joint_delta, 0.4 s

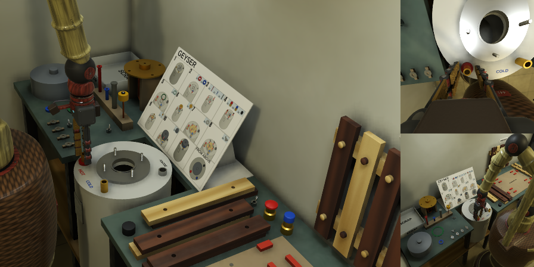R joints -24 -2 48 121 -1 13 24, 323 130 54, 0 0 -100, 0 -100 0, 43. Torso joints 266. Base. Camera 5 -1181 986, 40 75 -54, 90 -43 7

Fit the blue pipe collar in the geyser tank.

R427467449506500580550500 B500500500
